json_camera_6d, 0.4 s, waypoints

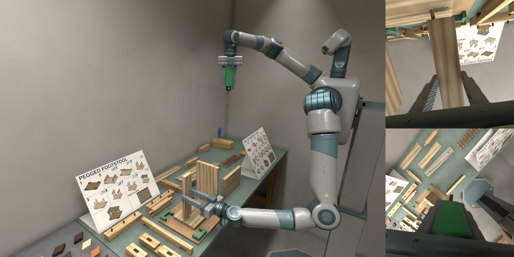R 200 -231 1236, 0 95 31, 100 2 -4, 42. L -24 327 1093, -80 -20 57, -60 24 -76, 55. Base. Camera 823, 1 -95 -31
{"right": {"position": [0.200, -0.231, 1.236], "rotation": [0.040, -0.312, 0.949, 0.999, 0.015, -0.037], "gripper": 0.042}, "left": {"position": [-0.024, 0.327, 1.093], "rotation": [-0.012, 0.951, 0.310, -0.600, 0.241, -0.763], "gripper": 0.055}, "base": [0.000, 0.000, 0.000]}

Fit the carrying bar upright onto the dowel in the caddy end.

{"right": {"position": [0.201, -0.232, 1.235], "rotation": [0.040, -0.311, 0.950, 0.999, 0.015, -0.038], "gripper": 0.032}, "left": {"position": [-0.024, 0.339, 1.097], "rotation": [-0.012, 0.951, 0.309, -0.600, 0.241, -0.763], "gripper": 0.044}, "base": [0.000, 0.000, 0.000]}
